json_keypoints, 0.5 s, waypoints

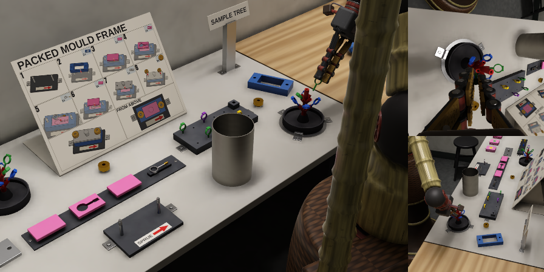R 593 -287 938, -13 59 -80, -19 77 60, 7. Camera -471 653 1739, 71 -38 -59, -48 -88 -1
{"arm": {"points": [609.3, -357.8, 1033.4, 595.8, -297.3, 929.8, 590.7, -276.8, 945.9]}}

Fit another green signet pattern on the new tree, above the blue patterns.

{"arm": {"points": [608.7, -356.3, 1030.8, 594.3, -293.4, 929.1, 590.6, -277.9, 941.2]}}
